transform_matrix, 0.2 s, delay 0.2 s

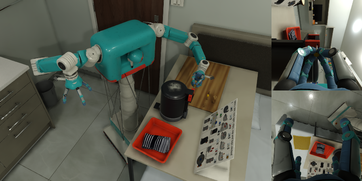R 320 -494 450, 0 0 -100, 0 100 0, 126, tips 0 -73 123, 72 0 123, 0 72 123, -72 0 123. L 500 229 243, 47 -88 -2, 64 32 70, 8, tips 0 10 123, 11 0 123, 0 -11 123, -11 0 123. Base. Camera 1149 -697 1239, -59 40 -70, 59 81 -3
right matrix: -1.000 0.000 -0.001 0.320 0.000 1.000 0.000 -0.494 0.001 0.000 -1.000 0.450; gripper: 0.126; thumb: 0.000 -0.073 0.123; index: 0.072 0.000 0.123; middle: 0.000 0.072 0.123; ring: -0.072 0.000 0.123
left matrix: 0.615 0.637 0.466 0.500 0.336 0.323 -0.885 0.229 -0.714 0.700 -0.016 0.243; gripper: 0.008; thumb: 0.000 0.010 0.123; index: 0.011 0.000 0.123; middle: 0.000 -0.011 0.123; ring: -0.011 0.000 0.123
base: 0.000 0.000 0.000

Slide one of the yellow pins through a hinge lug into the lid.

left matrix: 0.613 0.639 0.465 0.505 0.337 0.321 -0.885 0.218 -0.714 0.699 -0.019 0.243; gripper: 0.000; thumb: 0.000 -0.005 0.114; index: -0.011 0.000 0.109; middle: 0.000 0.011 0.109; ring: 0.011 0.000 0.109
